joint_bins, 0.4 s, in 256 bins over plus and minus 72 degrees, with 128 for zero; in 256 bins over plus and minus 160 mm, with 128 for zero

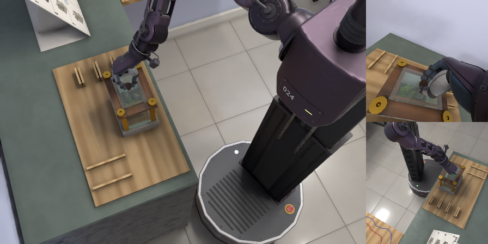R joints 51 98 -101 117 4 -27 119, 332 -417 1053, 13 23 -96, 85 -53 -1, 13, tips 13 21 104, 20 47 105, 6 48 105, -9 36 47, -18 36 43. Torso joints 900. Base. Camera 592 127 2066, -28 -31 -91, -77 64 2

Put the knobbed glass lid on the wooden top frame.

128 127 127 126 125 128 131 0 128 128 128 128 128 128 128 128 128 128 128 128 128 128 128 128 128 128 128
